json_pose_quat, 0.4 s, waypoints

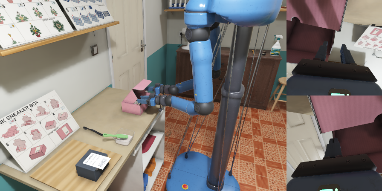R 495 -105 128, 99 -5 -13, 5 100 3, 2. L 459 91 135, 99 1 -14, -1 100 -2, 43. Base. Camera -97 1209 807, 38 -80 -46, -91 -42 -3
{"right": {"position": [0.495, -0.105, 0.128], "rotation": [0.660, 0.032, 0.751, -0.005], "gripper": 0.002}, "left": {"position": [0.459, 0.091, 0.135], "rotation": [0.655, -0.008, 0.756, -0.003], "gripper": 0.043}, "base": [0.000, 0.000, 0.000]}

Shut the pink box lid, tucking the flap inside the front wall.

{"right": {"position": [0.495, -0.104, 0.128], "rotation": [0.662, 0.032, 0.749, -0.006], "gripper": 0.000}, "left": {"position": [0.463, 0.138, 0.150], "rotation": [0.555, -0.156, 0.817, 0.025], "gripper": 0.059}}
